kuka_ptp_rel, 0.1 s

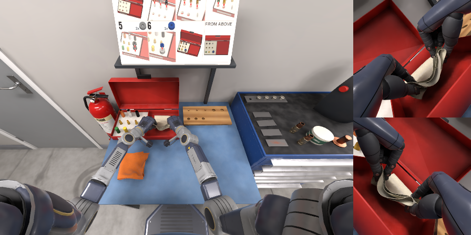R joints -50 18 37 65 -150 15 137, 582 46 889, 46 23 -86, 76 39 52, 0, tips 15 39 126, 16 54 126, 6 45 67, -10 42 60, -21 40 54. L joints 61 21 -79 73 76 -17 -60, 579 136 889, 46 -23 -86, -76 39 -52, 0, tips 15 -39 126, 17 -54 126, 6 -45 63, -10 -43 56, -22 -42 51. Torso joints 716. Base. Head 0 52. Camera 109 1 1570, 61 0 -79, 0 -100 0

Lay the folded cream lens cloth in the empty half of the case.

R: PTP_REL {A1 -0.05, A2 -0.26, A3 -0.18, A4 -0.13, A5 0.34, A6 -0.36, A7 -0.12}
R: GRIP(0.3)
L: PTP_REL {A1 0.10, A2 -0.22, A3 0.01, A4 0.03, A5 -1.07, A6 -0.35, A7 1.11}
